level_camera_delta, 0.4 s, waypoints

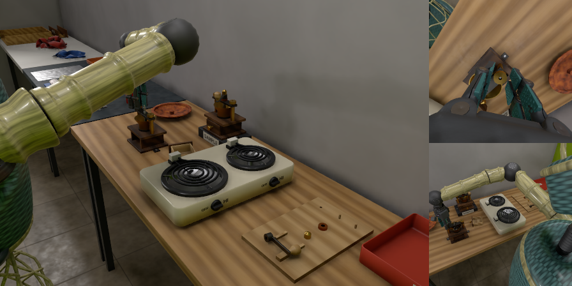R -305 511 1402, 0 100 1, 47 -1 88, 34. Base. Camera 667, 0 44 90, 100 1 0

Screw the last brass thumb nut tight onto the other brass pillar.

R500501499500404498500 B500500500
